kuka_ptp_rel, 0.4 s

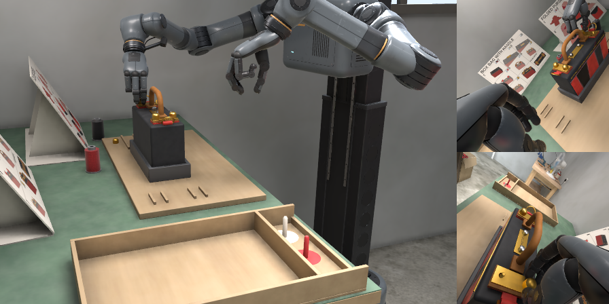R joints 53 47 -36 86 81 -72 -23, 667 -150 192, 1 0 -100, 50 86 0, 10, tips 17 34 122, 25 62 124, 6 60 123, -13 40 65. L joints 38 63 -14 109 76 -82 3, 600 267 288, -1 1 -100, -82 57 1, 22, tips 17 -27 124, 25 -66 125, 6 -66 125, -13 -41 66. Torso joints 700. Base. Camera 1334 1163 519, -57 -76 -32, -80 60 1

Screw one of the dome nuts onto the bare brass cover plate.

R: PTP_REL {A1 -3.57, A2 2.35, A3 -2.57, A4 9.42, A5 -16.38, A6 3.87, A7 29.21}
R: GRIP(0.0)
R: SET_thumb({thumb_x 0.4, thumb_y 1.5, thumb_z 0.0})
R: SET_index({index_x -0.1, index_y -2.6, index_z -0.5})
R: SET_middle({middle_x 0.0, middle_y -1.1, middle_z -0.3})
R: SET_ring({ring_x -0.1, ring_y 0.1, ring_z -4.0})
L: PTP_REL {A1 0.10, A2 -0.05, A3 -0.10, A4 -0.02, A5 -0.06, A6 -0.03, A7 0.06}
L: GRIP(22.6)
